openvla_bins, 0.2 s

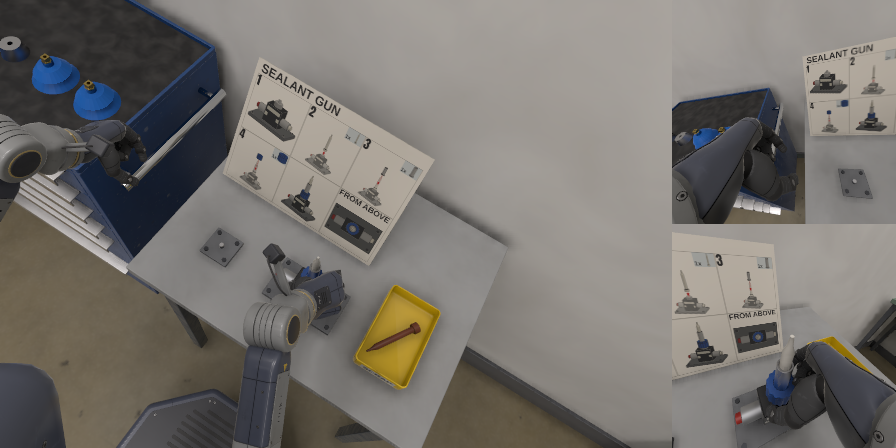R -46 110 887, -28 -2 96, 94 -20 27, 36, tips 15 11 124, 15 81 125, 7 43 74, -10 40 66, -21 39 60. L -356 -101 802, 20 47 86, -10 88 -46, 21, tips 15 -22 124, 15 -73 125, 6 -43 74, -10 -40 66, -21 -39 59. Base. Camera 959, 15 -44 -88

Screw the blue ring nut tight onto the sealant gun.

128 128 128 139 98 67 96 128 128 128 128 128 128 128 128 128 128 128 128 128 128 128 128 128 128 128 128 128 56 128 128 128 128 128 128 128 128 128 128 128 128 128 128 128 128 128 128
